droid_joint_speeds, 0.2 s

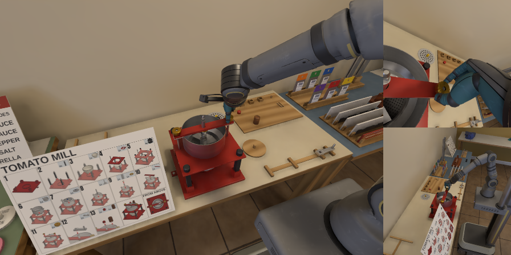R joints -14 12 16 115 -51 48 99, 463 128 1010, 0 2 -100, 82 -57 -1, 14, tips 12 19 104, 13 54 106, 6 37 53. Torso joints 589. Base. Camera 41 370 1409, 71 -18 -68, -30 -95 -6

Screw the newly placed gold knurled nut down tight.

[-0.24, 0.35, -0.15, -0.50, 0.30, 0.73, 0.60, 1.00, 0.000, 0.000, 0.000, 0.000, 0.000, 0.000, 0.000, 0.000, 0.000, 0.000, 0.000, 0.000, 0.00]
